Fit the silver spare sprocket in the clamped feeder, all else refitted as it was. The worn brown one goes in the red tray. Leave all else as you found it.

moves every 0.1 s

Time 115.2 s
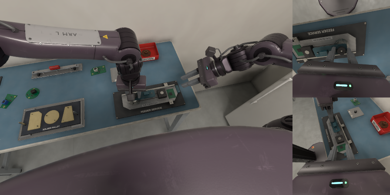C562 R535624330428569504506500600028e622544266 L482639321500600500400500493037e420539295 E486562

L499499498500448500500e498507500
L499499499500448500500e501501500
L500499499500448501500e502500501
L500499499500448500500e503500501
L499500499500449500500e502502501
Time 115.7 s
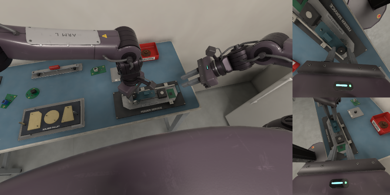C562 R535623330428569504506500600028e622544265 L482639321500600500443500418037e420541295 E486562

L499500498500448500500e500502500
L499499499500448500500e501498500
L499499498500448500500e501500500
L500499499500448500500e503500501
L499500498500448500500e503502501
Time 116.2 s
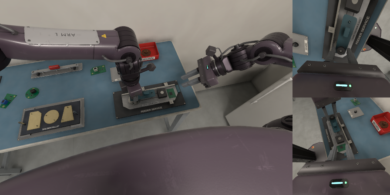C562 R535623330428569504506500600028e622544265 L482639321500600500547500412037e419541295 E486562

L499499499500448500500e503501501
L499500499500449500500
L499500499500448500500e498512500
L499500498500449500500
L499499499500466500500
